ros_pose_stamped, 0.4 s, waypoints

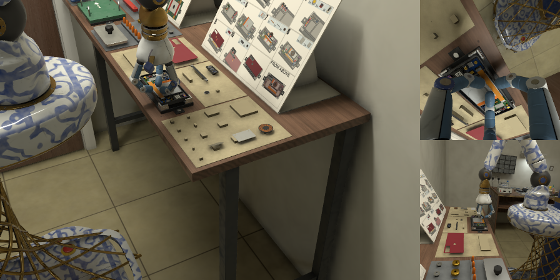R 374 -4 832, -3 6 -100, -49 87 6, 20, tips 0 -18 133, 16 9 133, -16 9 133. Base. Camera 36 -980 1436, 36 72 -60, 89 -45 -2
pose: {position: {x: 0.3738, y: -0.0042, z: 0.8316}, orientation: {x: 0.252, y: -0.967, z: -0.031, w: 0.005}}
gripper: {position: 0.0205}
thumb: {thumb_x: 0.0000, thumb_y: -0.0181, thumb_z: 0.1328}
index: {index_x: 0.0161, index_y: 0.0089, index_z: 0.1325}
middle: {middle_x: -0.0160, middle_y: 0.0088, middle_z: 0.1329}
base: {forward: 0.0000, left: 0.0000, turn_left: 0.000}

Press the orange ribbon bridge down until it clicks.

pose: {position: {x: 0.3750, y: 0.0080, z: 0.8300}, orientation: {x: 0.253, y: -0.967, z: 0.001, w: -0.006}}
gripper: {position: 0.0208}
thumb: {thumb_x: 0.0000, thumb_y: -0.0188, thumb_z: 0.1328}
index: {index_x: 0.0159, index_y: 0.0087, index_z: 0.1323}
middle: {middle_x: -0.0166, middle_y: 0.0088, middle_z: 0.1327}
